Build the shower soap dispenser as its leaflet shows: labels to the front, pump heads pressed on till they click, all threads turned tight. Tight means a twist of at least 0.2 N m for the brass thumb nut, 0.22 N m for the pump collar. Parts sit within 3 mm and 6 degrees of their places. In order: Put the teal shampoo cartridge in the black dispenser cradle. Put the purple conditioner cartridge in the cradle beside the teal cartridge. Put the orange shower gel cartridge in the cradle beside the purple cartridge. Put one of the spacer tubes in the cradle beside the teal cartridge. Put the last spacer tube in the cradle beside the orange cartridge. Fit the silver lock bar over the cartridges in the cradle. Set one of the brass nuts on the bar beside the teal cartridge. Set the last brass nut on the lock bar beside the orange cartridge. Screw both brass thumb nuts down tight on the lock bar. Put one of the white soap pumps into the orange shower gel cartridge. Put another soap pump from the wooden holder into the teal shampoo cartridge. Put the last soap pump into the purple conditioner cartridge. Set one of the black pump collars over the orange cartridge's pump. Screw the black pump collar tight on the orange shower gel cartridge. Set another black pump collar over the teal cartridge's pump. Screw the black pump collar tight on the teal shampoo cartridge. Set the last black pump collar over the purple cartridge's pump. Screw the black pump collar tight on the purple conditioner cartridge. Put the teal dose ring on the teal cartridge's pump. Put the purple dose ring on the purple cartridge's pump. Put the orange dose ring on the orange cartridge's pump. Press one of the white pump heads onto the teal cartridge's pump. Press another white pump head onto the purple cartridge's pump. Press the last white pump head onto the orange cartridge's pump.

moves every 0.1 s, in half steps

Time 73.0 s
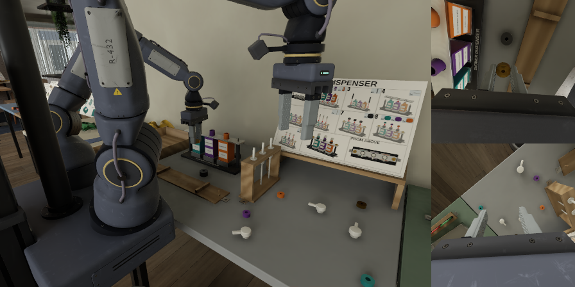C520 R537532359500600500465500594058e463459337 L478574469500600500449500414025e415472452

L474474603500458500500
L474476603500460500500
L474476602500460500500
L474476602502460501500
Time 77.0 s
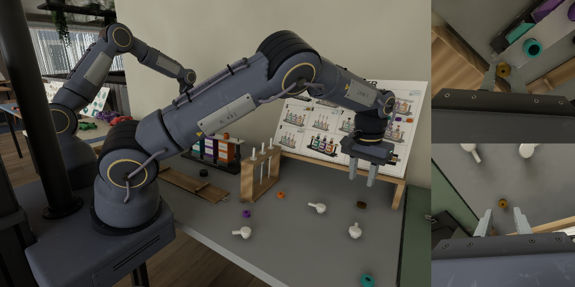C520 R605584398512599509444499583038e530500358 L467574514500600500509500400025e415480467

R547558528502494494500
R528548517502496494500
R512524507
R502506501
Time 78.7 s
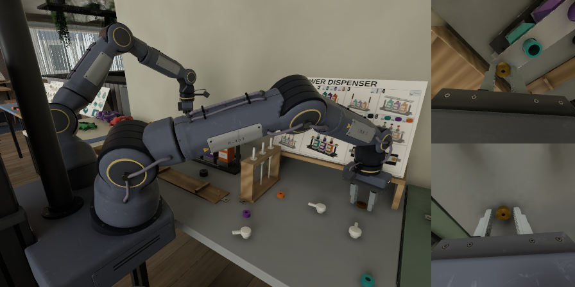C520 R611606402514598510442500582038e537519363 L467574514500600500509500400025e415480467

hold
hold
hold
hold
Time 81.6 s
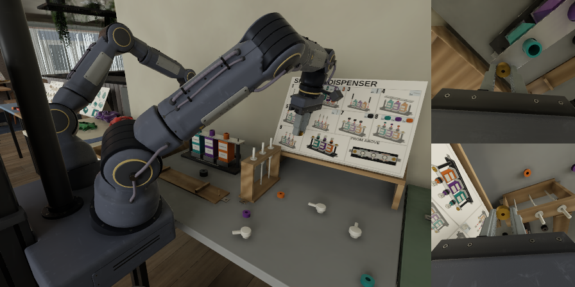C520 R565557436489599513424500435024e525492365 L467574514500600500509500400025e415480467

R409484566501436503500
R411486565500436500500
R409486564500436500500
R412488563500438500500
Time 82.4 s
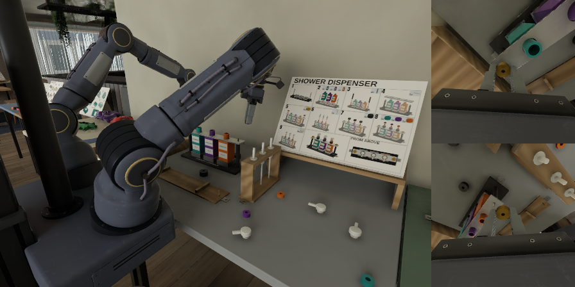C520 R527555465483599498511500401024e520495388 L467574514500600500509500400025e415480467

R442536540502448501500
R466544521502460501500
R486532510500478500500
R495510502500494500500
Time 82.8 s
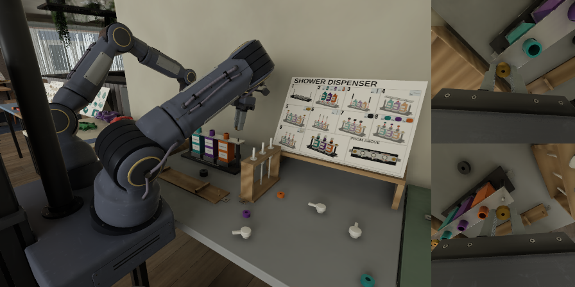C520 R520563470484598494535500406024e519501396 L467574514500600500509500400025e415480467

hold
hold
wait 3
R501498498
hold
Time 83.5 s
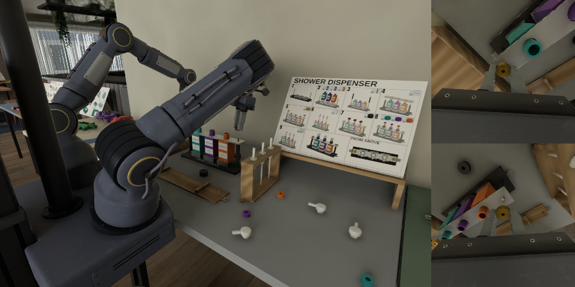C520 R521563470484598494535500406024e519501396 L467574514500600500509500400025e415480467

hold
hold
R497520497
R497540497
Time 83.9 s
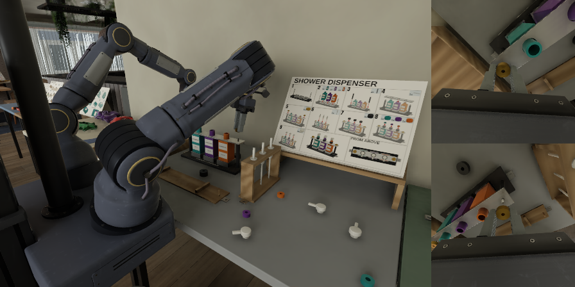C520 R520566470483598494535500406024e520501395 L467574514500600500509500400025e415480467

R499538497
R499526497
R498522499
R498520499
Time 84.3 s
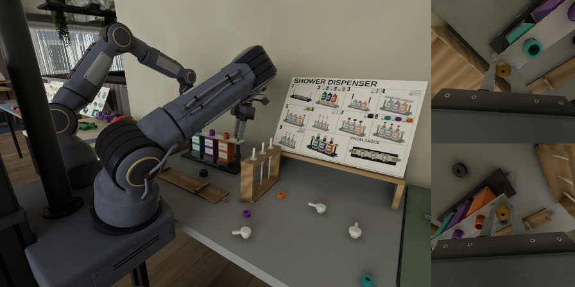C520 R520571470483598494535500406024e521504396 L467574514500600500509500400025e415480467

R499512497
hold
hold
R498498499500500500514
hold
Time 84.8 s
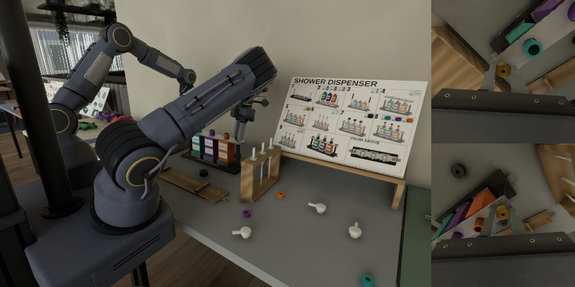C520 R520573470484598494535500406024e521504396 L467574514500600500509500400025e415480467

hold
hold
hold
hold
R499500497504486491500
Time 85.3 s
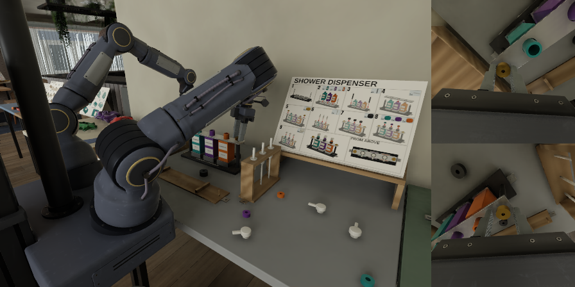C520 R520573470484598494535500406038e521504396 L467574514500600500509500400025e415480467

R499500497509472482500
R499500497512464479500
R500500500512464481500
R500500500506462489500
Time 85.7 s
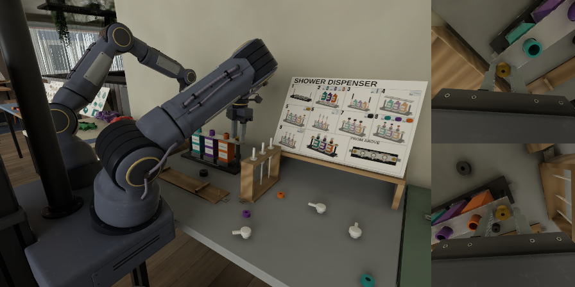C520 R521574469498600499556500417038e521500393 L467574514500600500509500400025e415480467

R498498499501456496500
R499498497500454500500
R499498497500456500476e510516497
R498498499500456500500
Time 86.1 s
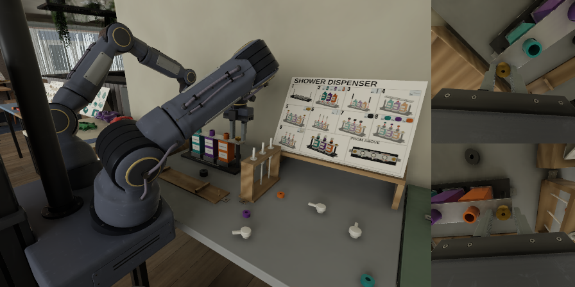C520 R521573470500600500580500441038e522501392 L467574514500600500509500400025e415480467

R498500499500458500500
R498500499500472500500
hold
hold
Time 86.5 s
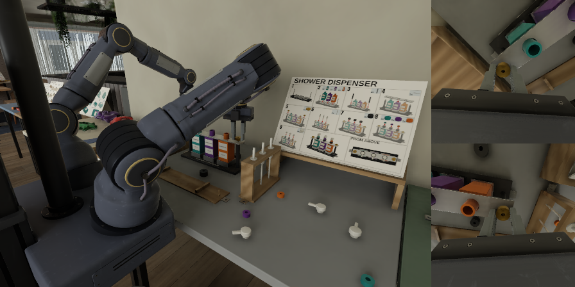C520 R521574469500600499591499459024e522503392 L467574514500600500509500400025e415480467

hold
hold
R496498499502548501500 L499500497500544500500
R496498499502594501500 L499500497500590500500
R496498499500612500500 L499500497501608498500e476508529
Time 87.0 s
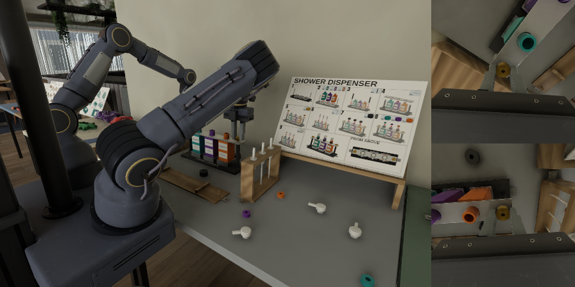C520 R521574469500600500571500430024e521500392 L467574514500600500476500403025e413480469

R498498499500608500500 L499500497500606500500
R498498499500608500500e490488505 L497500497500606500500
R499498497500608500500 L497500497498606499500
R499498497500610500500 L498500495498608499500
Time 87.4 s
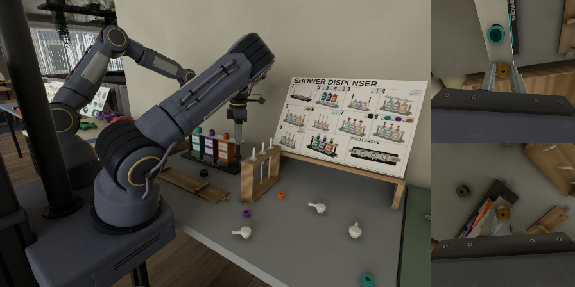C520 R521574470500600500497500400024e518497393 L467574514500600500414501450025e408482474

R499498497500610500500 L496500494500606500500
R499498497500612500500 L496500494500608500500
R498498495500612500500e485488507 L493500495499608502500
R498498495500610500500 L493500497499608502500
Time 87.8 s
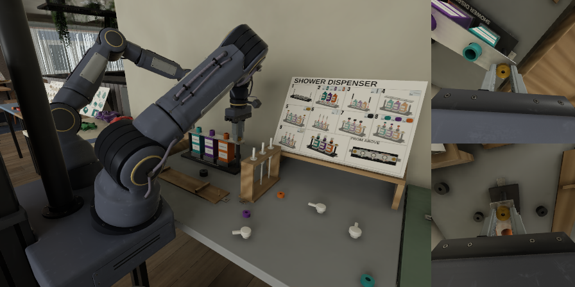C520 R521574470500600500424500435024e514493394 L468574514501600500404501527024e404484478

R498498495498610499500 L494500498499608502500
R498498495498612499500 L493500497501608503500
R496498494500610500500 L493500497502606501500
R496498494498612499500e484490509 L493500497499608502500e486522527
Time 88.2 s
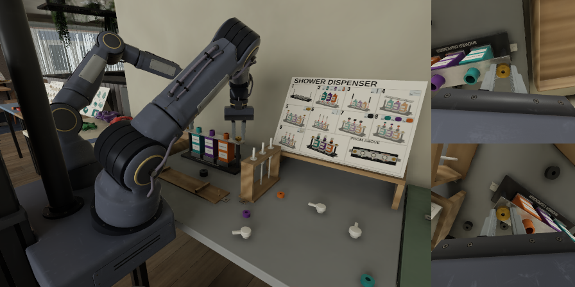C520 R521574470500600501401500513024e510489396 L468574514501600500453500588024e401486481

R496500494497610501500 L494500498499606502500
R494500493499608502500 L494500500502606501500
R494500493497610501500 L494500500502606501500
R493500495497610501500 L494500500501606503500
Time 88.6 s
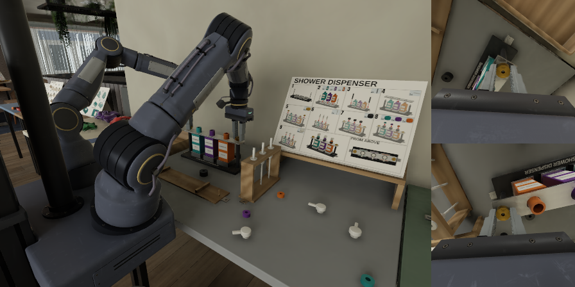C520 R521574470501600501435500576024e505486398 L468574514501600500523500597024e398490486

R493500495499608502500 L494500500501606503500
R493500495499608502500 L494500500502606501500
R493500495499610502500 L494500500502606501500
R493500497499610502500e482496513 L494500500502608501500e490526520
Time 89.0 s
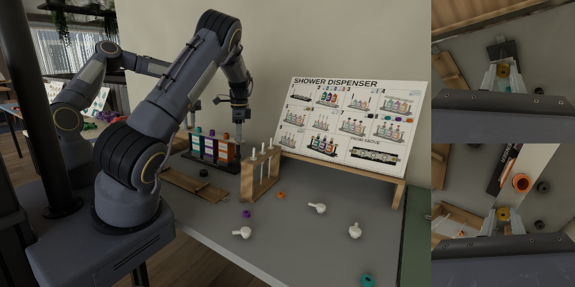C520 R521574470501600500522500597024e500483400 L468574514500600500590500543024e396493489

R493500497499608502500 L496500500502606501500
R493500497499612502500 L496500500500608500500
R493500497500612500500 L496500500500608500500
R494500500500608500500 L496500500502606501500
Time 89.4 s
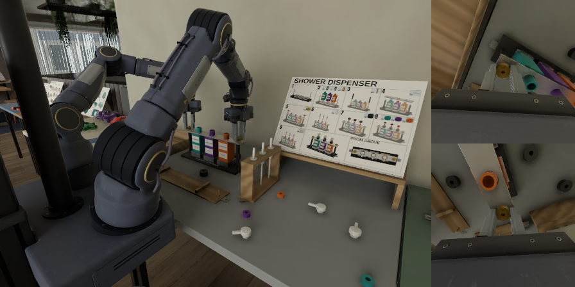C520 R521574469501600500582500557024e495482403 L468574514500600500596500473024e394498492

R494500500502604501514 L496500499500600500514
R494500500502584501500 L496500499500582500500
R496500500500558500500 L496500499500558500500
R496500500500532500500 L496500499500532500500
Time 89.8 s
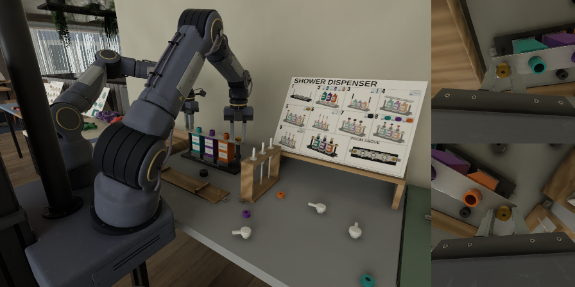C520 R521574470500600500599500488037e490481406 L468574514500600500555500416024e393500494

hold
R499498497
hold
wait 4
L500500496
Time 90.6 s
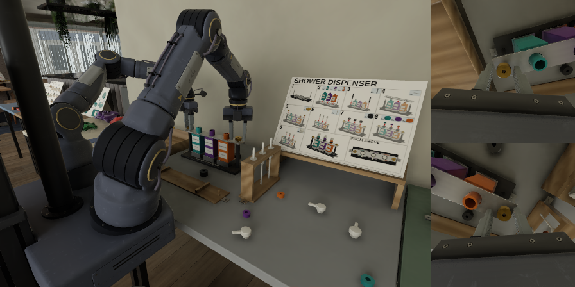C520 R521574470500600500599500483038e489481406 L467574514500600500551500414038e393500494

hold
hold
hold
R499498497500450500500e522506493 L501498498500452500500e503500499
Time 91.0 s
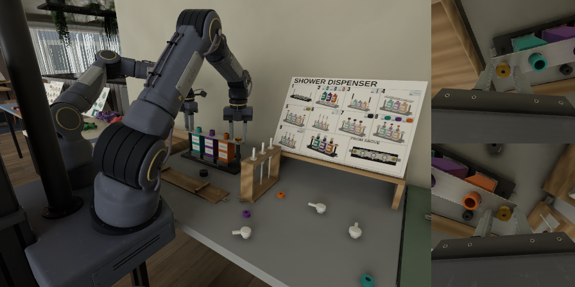C520 R521574470500600500599500483038e489481406 L467574513500600500551500414038e393500494

R499498497500402500500 L501498498500402500500
R501498496500386500500 L501498498500384500500
R499500497500384500500 L499496497500384500500
R499500497500384500500 L499496497500384500500
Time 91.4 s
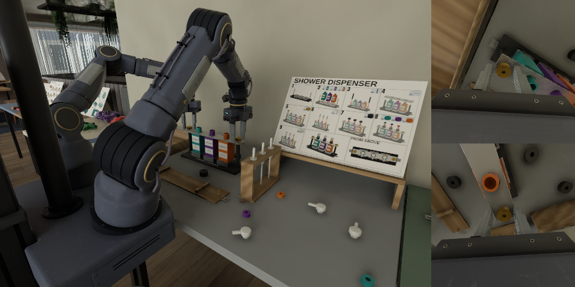C520 R521574470500600500581500558038e495482403 L467574513500600499597500476038e394497491

R499498497499380502500 L499498497502380501500e511486489
R499498497499382502500 L499500497500382500500
R500498500500382500500 L498498499500382500500
R499498497500384500500e530516488 L498496499500384500500
